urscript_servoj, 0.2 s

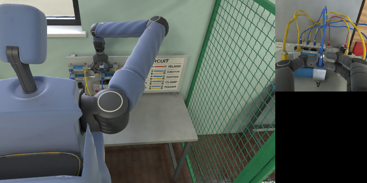R joints 101 30 -114 93 -68 3 60, 855 -165 319, 10 0 -100, -5 100 -1, 22, tips 0 -23 160, 15 21 160, -15 21 160. Torso joints 923. Base. Camera -428 -253 1289, 73 -11 -68, -11 -99 5
servoj([1.7661, 0.5230, -1.9941, 1.6173, -1.1946, 0.0588, 1.0421])
rq_move(218)
set_thumb([0.000, -0.023, 0.160])
set_index([0.015, 0.021, 0.160])
set_middle([-0.015, 0.021, 0.160])
set_torso([0.923])
set_base([0.000, 0.000, 0.0000])

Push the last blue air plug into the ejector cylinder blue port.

servoj([1.7659, 0.5225, -1.9941, 1.6164, -1.1955, 0.0606, 1.0418])
rq_move(213)
set_thumb([0.000, -0.024, 0.158])
set_index([0.015, 0.023, 0.160])
set_middle([-0.015, 0.025, 0.160])
